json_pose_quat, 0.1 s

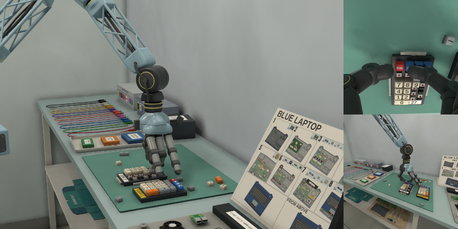R 572 -328 38, -2 -5 -100, -21 -98 5, 22, tips 0 -24 158, 30 121 161, 0 21 160, -30 123 158. Camera -206 -1581 561, 54 81 -24, 83 -56 -1
{"arm": {"position": [0.572, -0.328, 0.038], "rotation": [0.026, 0.994, -0.107, -0.006], "gripper": 0.022, "thumb": [0.000, -0.024, 0.158], "index": [0.030, 0.121, 0.161], "middle": [0.000, 0.021, 0.160], "ring": [-0.030, 0.123, 0.158]}}

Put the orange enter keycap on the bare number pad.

{"arm": {"index": [0.030, 0.125, 0.157], "middle": [0.000, 0.022, 0.160], "ring": [-0.030, 0.124, 0.158]}}
